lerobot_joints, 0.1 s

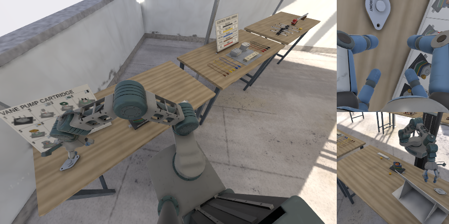R joints 16 -93 40 79 10 34 85, 395 509 108, 24 40 -88, 95 -30 12, 73, tips 0 -45 157, 45 0 157, 0 46 157, -47 0 157. Torso joints 578. Base. Camera 5 134 718, 51 -23 -83, -41 -91 0
{"j1.pos": 15.5, "j2.pos": -93.2, "j3.pos": 39.9, "j4.pos": 79.3, "j5.pos": 10.4, "j6.pos": 33.8, "j7.pos": 85.4, "grip.pos": 45, "thumb_x.pos": 0.0, "thumb_y.pos": -45.3, "thumb_z.pos": 156.8, "index_x.pos": 45.0, "index_y.pos": 0.0, "index_z.pos": 156.7, "middle_x.pos": 0.0, "middle_y.pos": 46.4, "middle_z.pos": 156.8, "ring_x.pos": -46.6, "ring_y.pos": 0.0, "ring_z.pos": 156.8, "t1.pos": 577.6, "forward.pos": 0.0, "left.pos": 0.0, "turn_left.pos": 0.0}

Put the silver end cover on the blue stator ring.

{"j1.pos": 3.7, "j2.pos": -83.8, "j3.pos": 46.2, "j4.pos": 69.3, "j5.pos": 9.2, "j6.pos": 42.6, "j7.pos": 92.3, "grip.pos": 47, "thumb_x.pos": 0.0, "thumb_y.pos": -46.8, "thumb_z.pos": 156.7, "index_x.pos": 47.8, "index_y.pos": 0.0, "index_z.pos": 157.0, "middle_x.pos": 0.0, "middle_y.pos": 47.0, "middle_z.pos": 157.0, "ring_x.pos": -47.2, "ring_y.pos": 0.0, "ring_z.pos": 156.9, "t1.pos": 577.6, "forward.pos": 0.0, "left.pos": 0.0, "turn_left.pos": 0.0}
